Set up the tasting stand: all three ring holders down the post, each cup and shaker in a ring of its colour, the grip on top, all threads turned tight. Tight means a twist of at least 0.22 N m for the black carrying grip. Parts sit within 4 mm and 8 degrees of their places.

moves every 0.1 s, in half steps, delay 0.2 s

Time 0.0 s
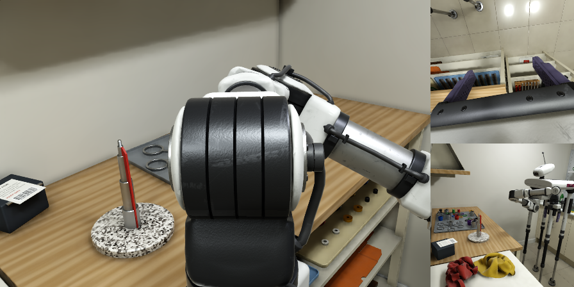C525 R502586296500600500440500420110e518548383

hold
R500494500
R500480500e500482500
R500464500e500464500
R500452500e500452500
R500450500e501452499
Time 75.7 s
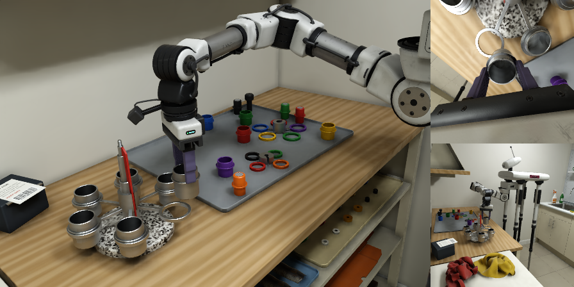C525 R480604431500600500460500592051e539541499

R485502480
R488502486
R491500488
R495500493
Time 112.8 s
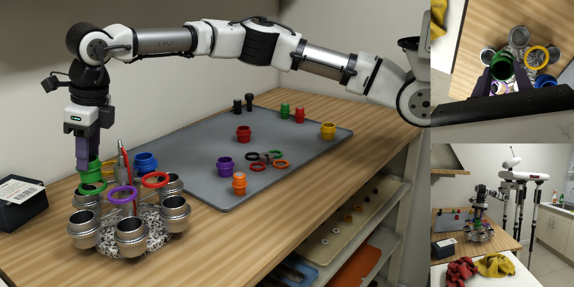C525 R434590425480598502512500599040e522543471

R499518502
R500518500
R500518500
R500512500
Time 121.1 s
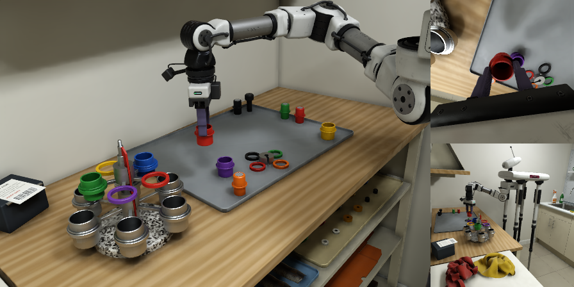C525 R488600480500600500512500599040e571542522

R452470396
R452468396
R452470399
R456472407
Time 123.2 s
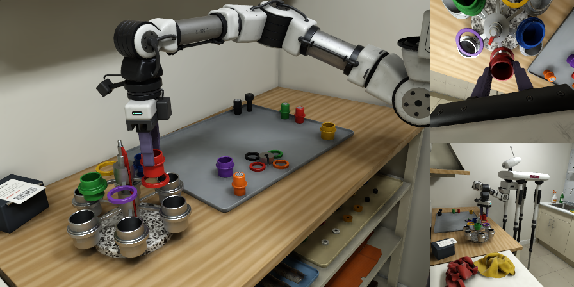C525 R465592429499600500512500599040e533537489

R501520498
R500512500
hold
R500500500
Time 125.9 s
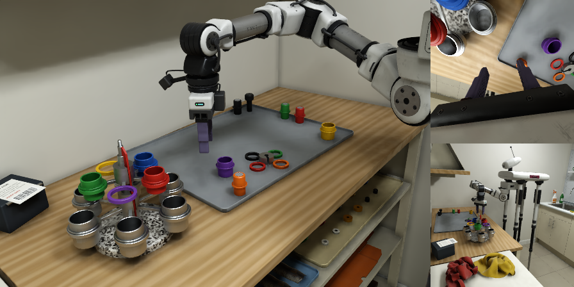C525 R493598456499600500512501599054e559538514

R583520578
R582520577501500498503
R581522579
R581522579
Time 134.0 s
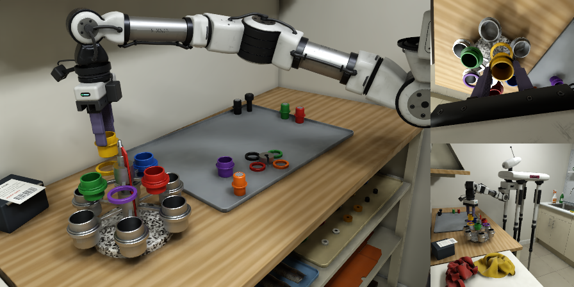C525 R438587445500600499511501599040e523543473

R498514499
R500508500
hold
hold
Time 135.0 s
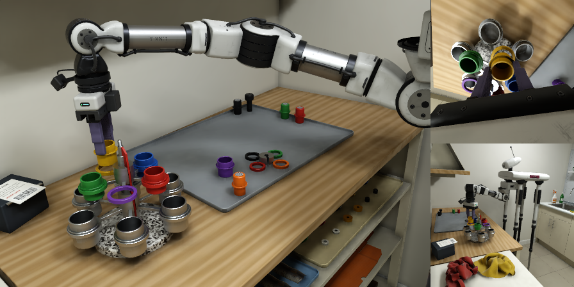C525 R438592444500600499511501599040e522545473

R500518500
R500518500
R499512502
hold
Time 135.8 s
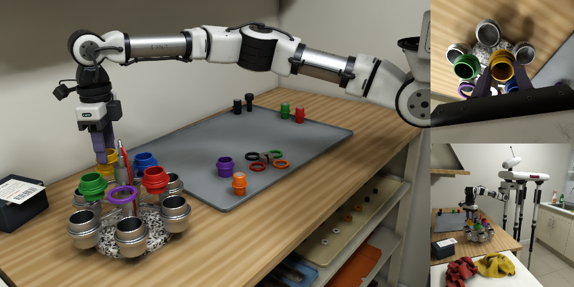C525 R437597445500600499511501599040e522547475

R500514500
R500526500500500500514
R500522500
R500510500
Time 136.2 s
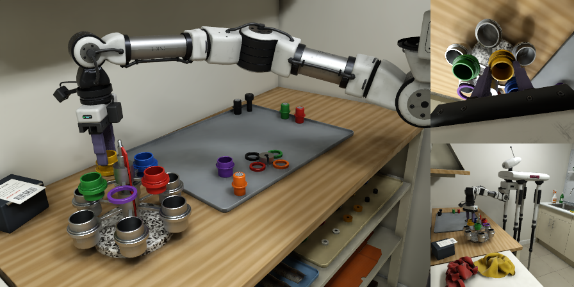C525 R438598445500600499511501599040e522548475

R500502500
hold
hold
hold
hold
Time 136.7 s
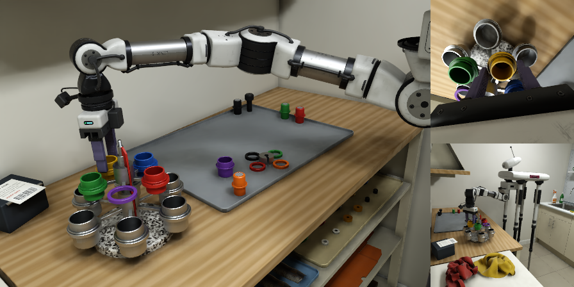C525 R437601445500600499511501599054e522549476

R502476501
R505454504
R519446512
R536458526500498500500
R556478542500490500500
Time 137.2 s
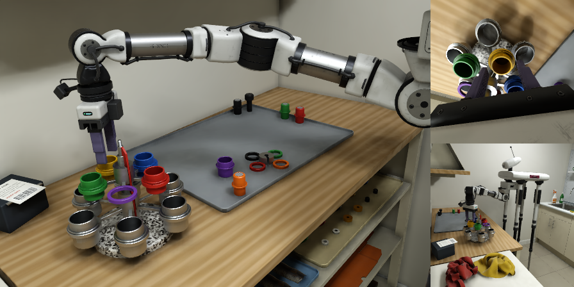C525 R438595445500600499511501599054e523547476

R572498554500484500500
R581516562500480500500
R586526562500478500503
R586532562501478498500
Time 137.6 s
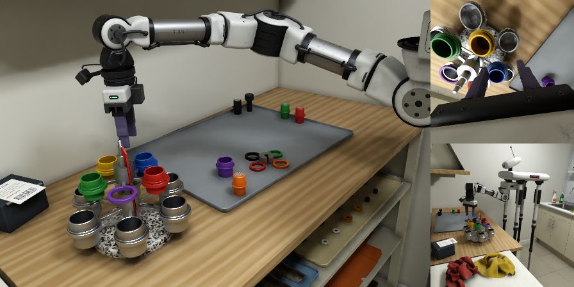C525 R451592454500600499503501600054e531542489

R586534562501478498500
R584534561500478500500
R584534564500478500500
R585534564501478498500
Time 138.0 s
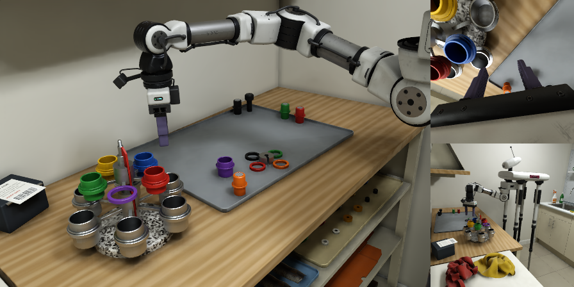C525 R468598467500600500487500599057e547543507

R584534561501478498500
R584534561500478500500
R583536560498480499500
R570540553498482499500
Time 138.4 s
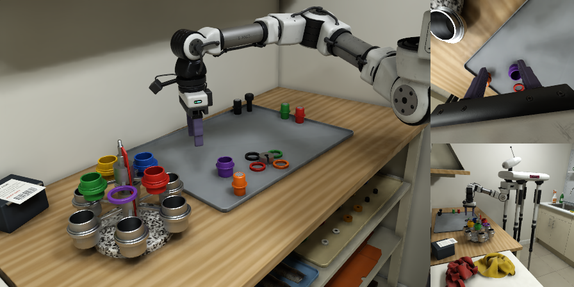C525 R486605480500600501471499596057e564546520

R556544542501486498500
R536542526
R517534514
R506520505
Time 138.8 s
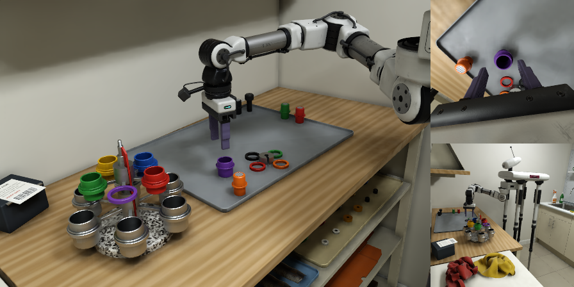C525 R500614490500600500460500592057e581550527

hold
hold
hold
R501516498
R502532497
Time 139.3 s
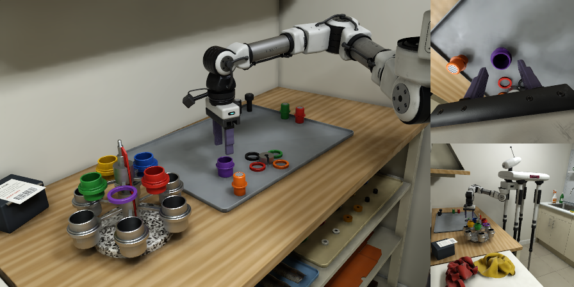C525 R501617491500600500460500592057e584552528

R502540497
R500538497
R500532500e498524503
R500524500500500500472
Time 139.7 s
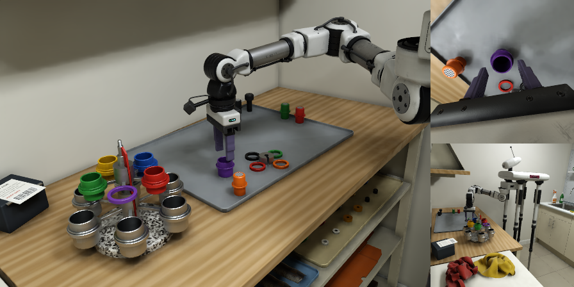C525 R502622491500600500460500592057e583555529

R500516500
R500510500
hold
hold
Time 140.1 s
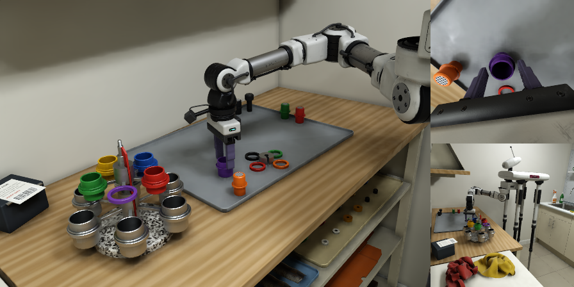C525 R502628491500600500460500592057e583558529

hold
hold
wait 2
R500470500
R501438498
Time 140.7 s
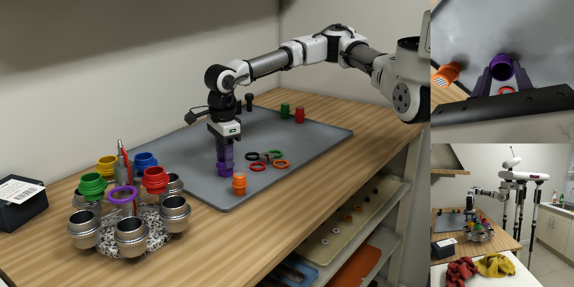C525 R502628491500600500460500592041e583559529

R501408498
R500394497
R494390488500498500500
R486398476500494500500
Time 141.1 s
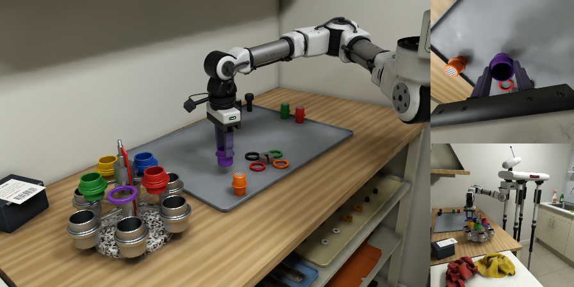C525 R502617491500600500460500592041e584553529

R476412463498492499500
R467426451498494499500
R455440434500492500500
R445452421500492500500
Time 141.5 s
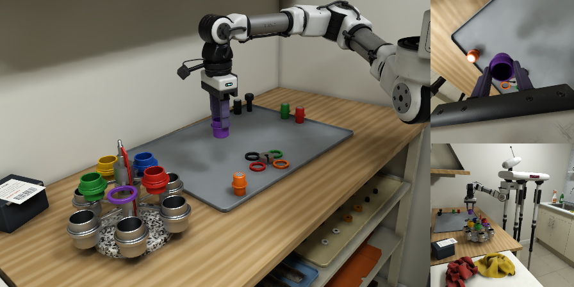C525 R500598487500600500458500591041e580543525

R438464411500492500500
R435472408500492500500
R435476405500490500500
R435476405500490500500
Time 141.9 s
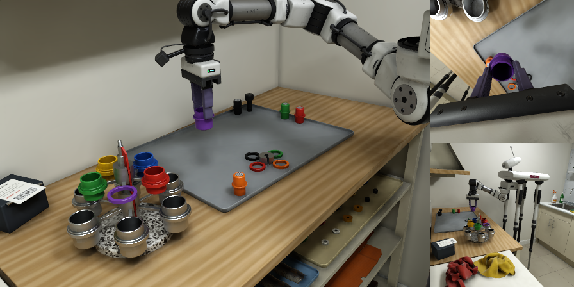C525 R488585471500600500453500588041e565536517

R436476406499492502500
R436476406499492502500
R436476406500492500500
R436478406500490500500
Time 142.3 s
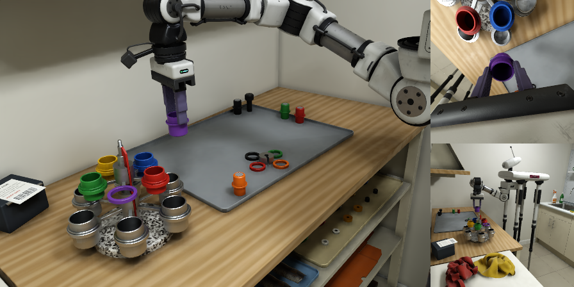C525 R476581453501600500447500585041e547534503

R438484411499492502500
R442494416500492503500
R450510428500494503500
R459524439500494500500
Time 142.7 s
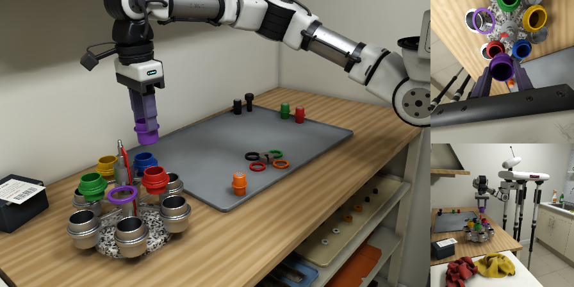C525 R461575431501600500442501581041e532533484

R469538458500496500500
R478546473500496500500
R487544484
R492536491
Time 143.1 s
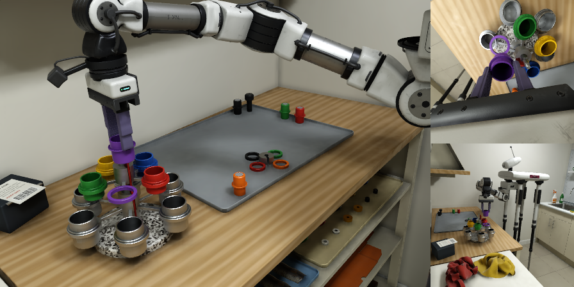C525 R453580418501600501438500579041e524537470

R497530495
R500524497
R500520500
R499516502
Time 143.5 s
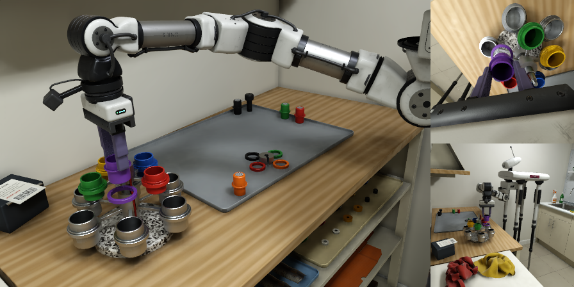C525 R451588416501600500438500578041e522540469

hold
hold
R500500500
hold
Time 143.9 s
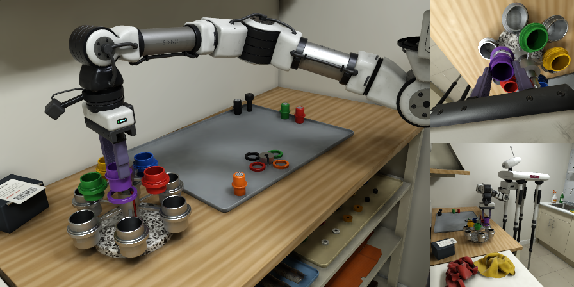C525 R450591416501600500438500578041e522542470

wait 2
R500506500
R500514500
R500518500
R500518500
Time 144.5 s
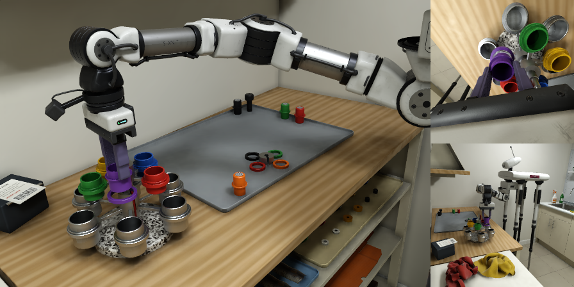C525 R450592416501600500438500578041e522542470

R500518500
R500518500
R500512500
hold
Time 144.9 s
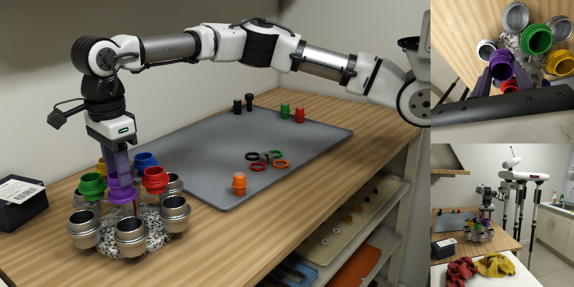C525 R450596416501600500438500578041e521544471

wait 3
R498514499
R498526499500500500513
R500524500
R500512500
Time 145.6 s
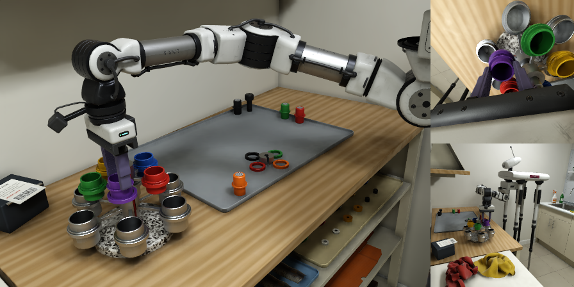C525 R450597416501600500438500578041e521545471

hold
hold
hold
hold
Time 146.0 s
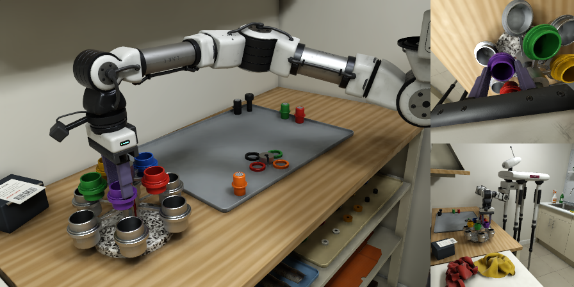C525 R450601416501600500438500578053e521547471

hold
R502474501
R504448501
R518434499500498500500
R537442498
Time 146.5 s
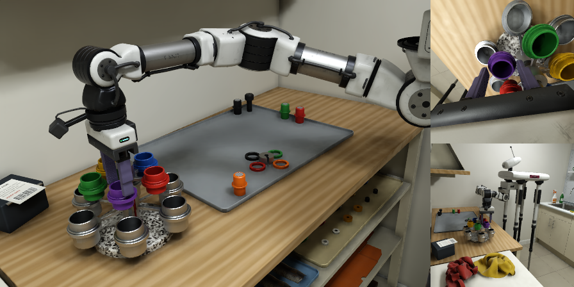C525 R450598416501600500438500578054e521546471

R559470506500494500500
R577498515500490500500
R584520536500488500500
R582528554500488500500
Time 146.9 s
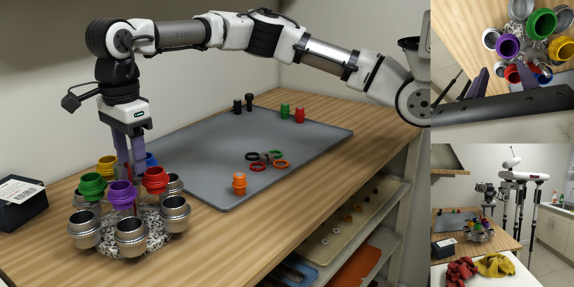C525 R460589416501600500435500576054e525539475

R576532572500488500500
R568534582500486500500
R562534587501486498500e564522584
R560534588501486498503
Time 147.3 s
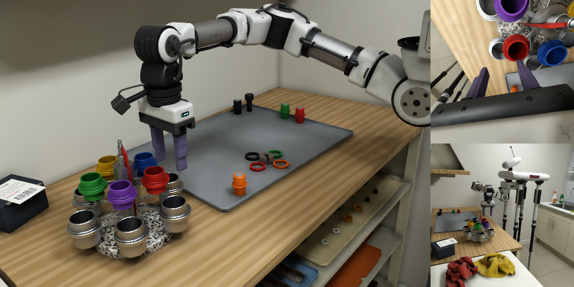C525 R476594428500600500429500570054e535539493

R560534588498486499500
R560534588498486499504
R560532585500488500500
R560532585501488498500
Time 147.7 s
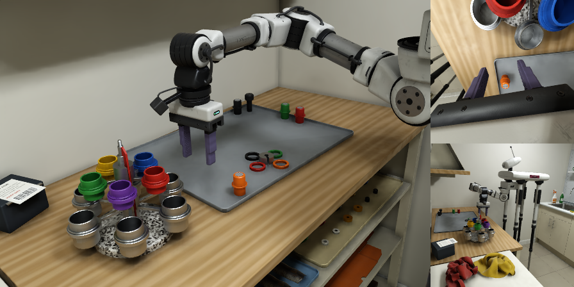C525 R489601446500600500422500562058e550544510

R560532588501486498500
R560532588501486498500
R560530588500486500500
R562528587500488500500
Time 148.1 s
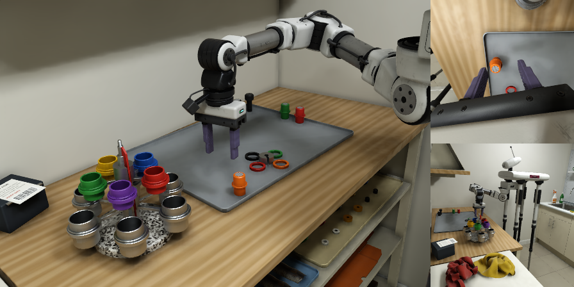C525 R502608465500600500416500554058e568548522

R563524588500488500500
R562522589501486498500
R563518591501486498500
R563516588501488498500
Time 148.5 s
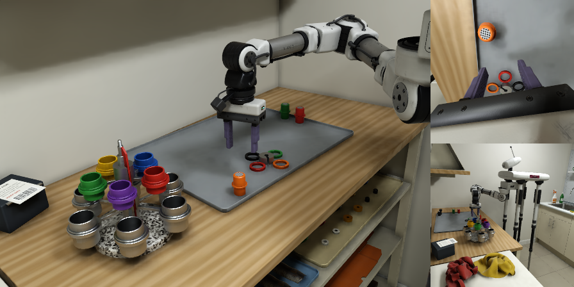C525 R514614483499600500411500546058e589553530

R557510580500490500500
R550508570500492500500
R536506554
R524504537501498498500
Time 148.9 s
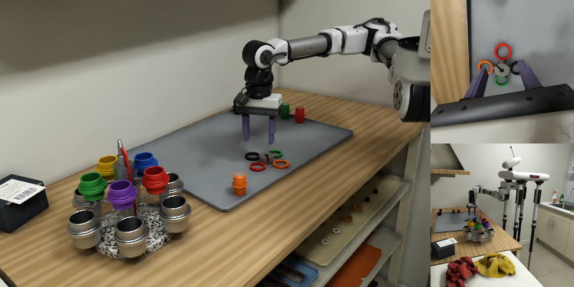C525 R527616501499600500408500538058e610556531

R512502517
hold
R502500501
hold
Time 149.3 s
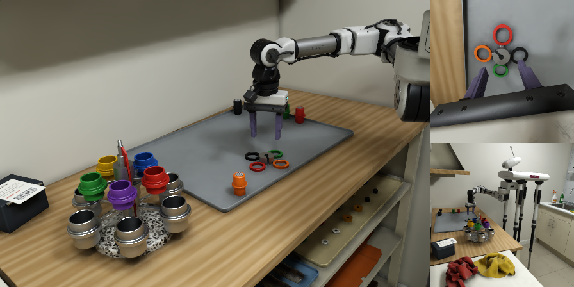C525 R531617507500600500407500537058e619558530

R500504500
R500524497
R500546497
R500560500
R500562500
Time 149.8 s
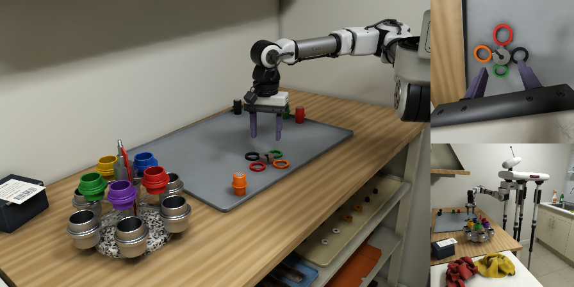C525 R531618507500600500407500537058e619558530

R501552498
R501538498500500500471
R500522500
hold
